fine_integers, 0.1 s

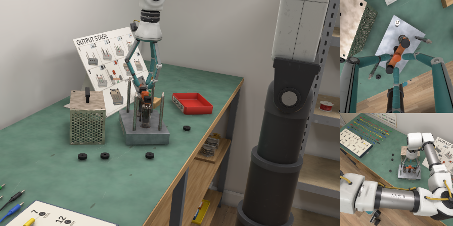R 454 -270 175, 0 0 -100, -86 -51 0, 33, tips 0 -23 200, 20 11 199, -20 11 200. Base. Camera 8 906 560, 27 -89 -36, -94 -32 9
45406,-26972,17469,-27256,15613,-44,3298,0,-2284,19970,1980,1139,19941,-1997,1138,19961,0,0,0

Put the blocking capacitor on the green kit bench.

45468,-26960,14937,-27236,15641,-70,3297,0,-2352,19993,2000,1156,19946,-1990,1078,19881,-7,-8,-2
